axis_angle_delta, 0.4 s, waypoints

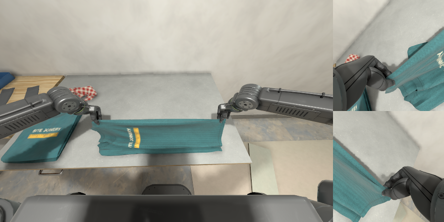R 441 -274 944, -31 -1 -95, 95 2 -31, 0, tips 13 31 105, 19 44 106, 7 44 106, -11 38 102, -23 40 91. L 428 338 944, -31 -1 -95, -95 -3 31, 0, tips 13 -29 105, 18 -41 105, 3 -41 107, -10 -38 103, -23 -73 92. Base. Head 0 52. Camera 128 0 1416, 61 0 -79, 0 -100 0

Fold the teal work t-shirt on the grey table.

right position: 3.4 0.1 -4.2; rotation: -0.06 -1.00 -0.07 0.3; gripper: 0.0; thumb: 0.4 3.6 -2.1; index: -0.3 -2.2 -1.2; middle: -0.3 -1.2 -0.6; ring: 0.0 0.0 0.0; little: 0.0 0.0 0.0
left position: 3.3 0.1 -4.2; rotation: 0.18 -0.98 -0.02 0.3; gripper: 0.1; thumb: 0.5 -3.4 -1.9; index: -0.3 1.8 -1.0; middle: 0.2 1.3 -0.7; ring: 0.0 -0.1 0.0; little: 0.0 0.0 0.0
